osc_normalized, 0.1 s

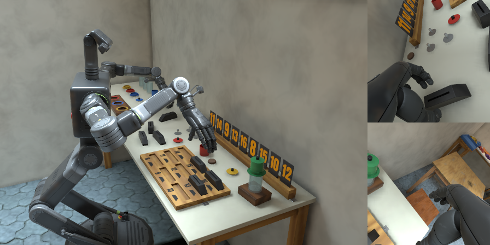R 424 -503 291, 1 1 -100, 57 -82 0, 96, tips 15 -12 123, 21 106 124, 4 106 125, -13 107 122, -28 104 102. L 422 447 97, 1 -1 -100, -57 82 -1, 48, tips 15 -15 124, 24 -78 125, 6 -79 125, -10 -40 66, -22 -39 60. Base. Camera 150 -1570 850, 17 90 -40, 98 -19 -1

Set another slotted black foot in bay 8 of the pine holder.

[-0.002, 0.002, 0.002, 0.000, 0.000, 0.000, -1.00, 0.000, 0.000, 0.000, 0.000, 0.000, 0.000, 0.000, 0.000, 0.000, 0.000, 0.000, 0.000, 0.000, 0.000, 0.000, 0.012, 0.109, -0.001, -0.006, -0.005, 0.123, 0.00, 0.000, 0.000, 0.000, 0.000, 0.000, 0.000, 0.000, 0.000, 0.000, 0.000, 0.000, 0.000, 0.000, 0.000, 0.000, 0.000, 0.000, 0.000]
